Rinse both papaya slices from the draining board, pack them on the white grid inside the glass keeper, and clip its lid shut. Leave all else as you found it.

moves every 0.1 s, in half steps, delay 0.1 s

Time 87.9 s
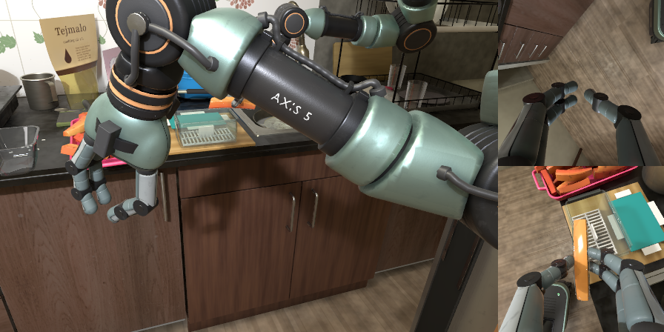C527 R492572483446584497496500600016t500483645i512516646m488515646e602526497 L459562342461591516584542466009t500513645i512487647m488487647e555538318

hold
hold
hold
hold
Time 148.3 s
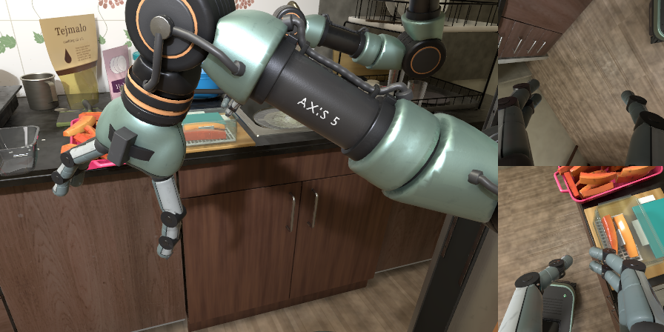C527 R489571467446584497493499600023t500479646i512520647m488520647e599537472 L462562340460590515585543469119t500569646i512433647m488433647e559538319

B510484451
B512481442
B514479435
B515476427
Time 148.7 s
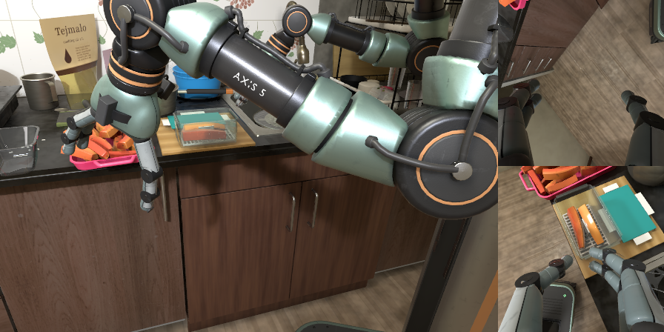C527 R497572489446584505508500600023t500479646i512520647m488520647e605537477 L452562367463591520579542457119t500569646i512433647m488433647e546538331

B516474422
B516474420
B516473417
B516473417
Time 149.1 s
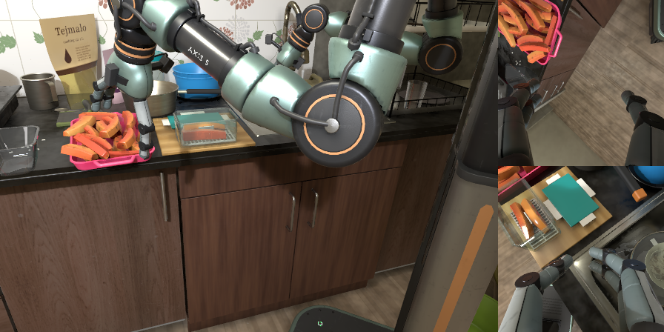C527 R515572520448584517530500595023t500479646i512520647m488520647e618537484 L443562411469591528568542440119t500569646i512433647m488433647e528538354

B516473419
B516473420
B515475424
B515477429
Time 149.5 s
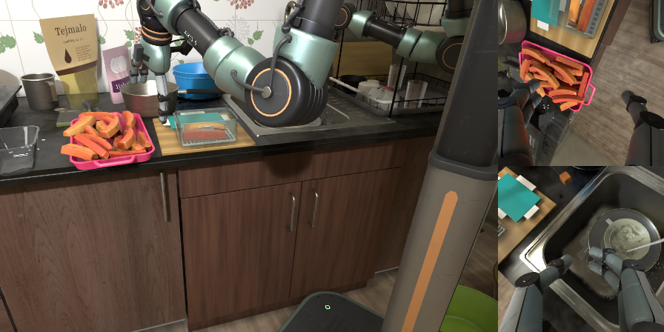C527 R541572546454584528552500586023t500479646i512520647m488520647e632537487 L446562457476591535552542426119t500569646i512433647m488433647e514538382

B513480437
B511482445
B509485453
B508488463
